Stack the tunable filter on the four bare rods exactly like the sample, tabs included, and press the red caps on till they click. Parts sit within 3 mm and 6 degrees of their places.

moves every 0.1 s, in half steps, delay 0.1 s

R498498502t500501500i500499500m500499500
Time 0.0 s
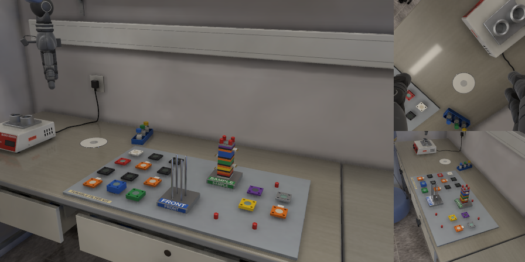C520 R357563564500600501462499592152t500408677i515590678m485590678e386434465

R508500491500498500500t500509500i500491500m500491500
R526502478500496500500t500512500i500488500m500488500
R549504461500492500500t500511500i500489500m500489500
R568506446500488500500t500509499i500490499m500490499e522504441
R577508440500486500500t500507500i500489500m500489500e521502433
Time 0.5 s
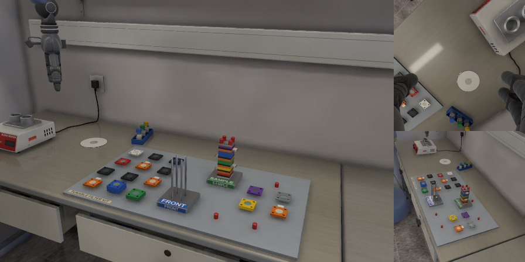C520 R368564556500600501456499590132t500422677i515576679m485576679e390434455

R581508436500486500500t500506500i500489500m500489500e521504431
R579508438500488500500t500506500i500496500m500496500
R579508438498488498500t500507500i500496500m500496500
R581508438498486498500t500499500e514506439
R583506439498486498500t500507501i500490500m500490500e512506439
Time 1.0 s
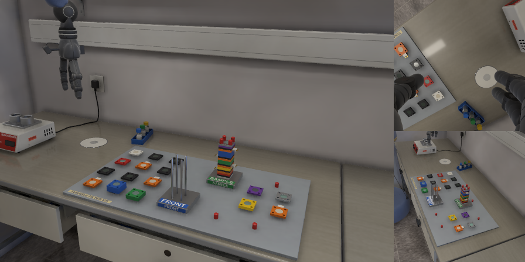C520 R391567538499600501445499583113t500431677i515566678m485566678e395436436

R579506438500486498500t500502500i500499500m500499500e512510441
R579508438500486498500t500509500i500494500m500494500e509510443
R581508436498488498500t500500499i500504500m500504500e509510447
R581506438498488500500e515518448
R581506438498486500500e528540438
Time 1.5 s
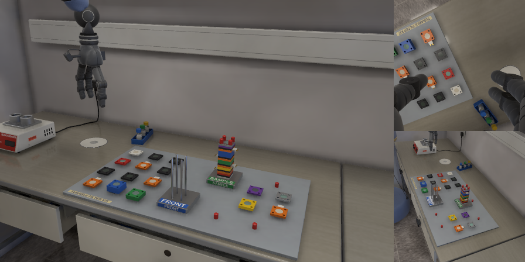C520 R414570520499600501435499576107t500434677i515564678m485564678e398439419

R579508438500486498500e532548438
R581508438500486498500e532554438
R581508438498488498500e524544449
R581508438498488498500e524548451
R579506440498486498500e522548453
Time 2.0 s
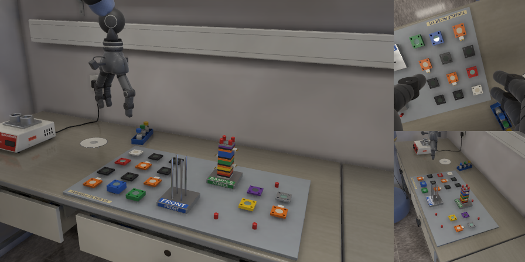C520 R437573503499600501425498567109t500433677i515565678m485565678e405451403

R581508438498486498500e515536460
R581508438498486498500e506520473
R581506438498486498500e504512478
R581506438500488498500e503514480
R581506438500488498500e512532476
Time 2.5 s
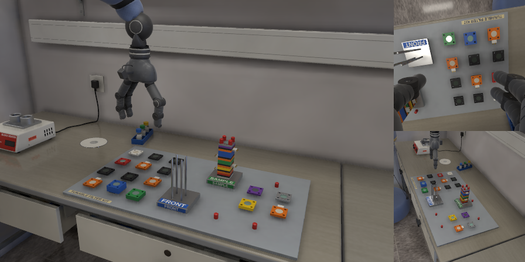C520 R460575485499600501417498556109t500433677i515565678m485565678e407457394

R581506436498486498500e518544477
R583508437498486498500e516536486
R583508439498486498500e511520498
R579506440500488498500e509514506
R576506442500488498500
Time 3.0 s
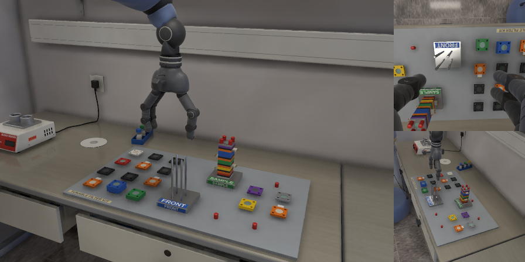C520 R483578468498600501411498545109t500433677i515565678m485565678e410464390

R565504450498488498500
R549502463498492498500
R528500480498496498500e512520504
hold
R498496500
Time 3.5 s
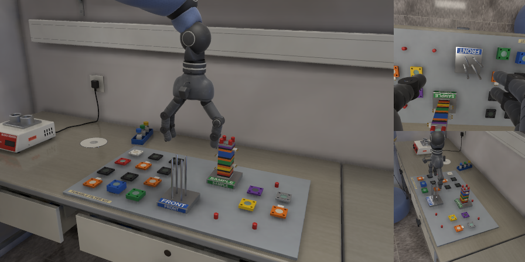C520 R495580459498600501408498539109t500433677i515565678m485565678e411467391

hold
hold
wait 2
R495494503
hold
hold
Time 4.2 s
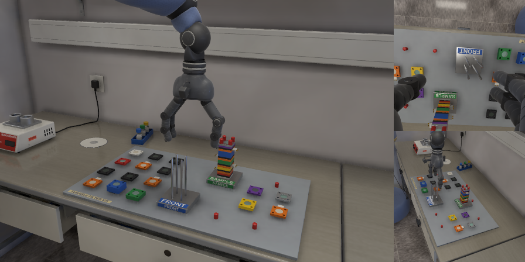C520 R495579459499600500408499539109t500433677i515565678m485565678e412467391

R496496501
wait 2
R496498501
Re508502501
Re512496502
Re512492502
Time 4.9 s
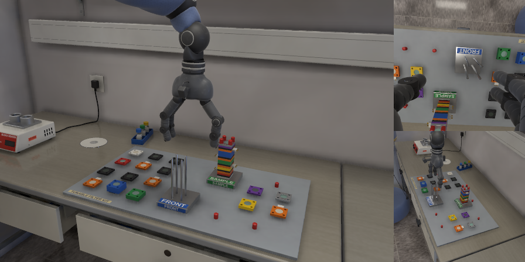C520 R494579459499600500408499539109t500433677i515565678m485565678e412465390

Re512492502
Re512490502
Re512488502
Re512490502
R498496502e510494504
